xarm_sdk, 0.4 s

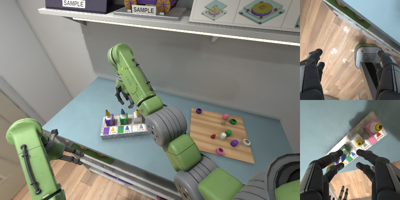R 591 17 204, 0 0 -100, -69 -72 0, 31, tips 19 -23 146, 18 23 147, -18 23 147, -18 -23 147. L 395 335 74, 0 0 -100, 0 -100 0, 126, tips 18 74 147, 18 -74 147, -18 -74 147, -18 74 147. Base. Head -10 45. Camera 113 -12 687, 70 -12 -71, -17 -99 0
right.set_servo_cartesian([590.7, 17.0, 204.3, 179.9, 0.2, -43.5])
right.set_gripper_position(206)
right.move_thumb(18.5, -23.4, 146.3)
right.move_index(18.4, 23.1, 146.8)
right.move_middle(-18.4, 23.0, 146.5)
right.move_ring(-18.4, -23.1, 146.7)
left.set_servo_cartesian([395.1, 334.6, 73.6, 179.9, 0.1, 0.0])
left.set_gripper_position(850)
left.move_thumb(18.4, 74.0, 146.6)
left.move_index(18.4, -74.1, 146.5)
left.move_middle(-18.4, -74.1, 146.5)
left.move_ring(-18.4, 74.1, 146.5)
base.move(0.0, 0.0, 0.0)
head.move(-9.9, 44.9)

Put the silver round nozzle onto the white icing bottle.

right.set_servo_cartesian([604.1, -79.3, 185.1, 179.7, 0.2, -52.2])
right.set_gripper_position(208)
right.move_thumb(18.5, -24.0, 146.3)
right.move_index(18.4, 23.9, 146.8)
right.move_middle(-18.4, 23.0, 146.4)
right.move_ring(-18.4, -22.9, 146.6)
left.set_servo_cartesian([395.6, 334.3, 73.6, 180.0, 0.0, 0.0])
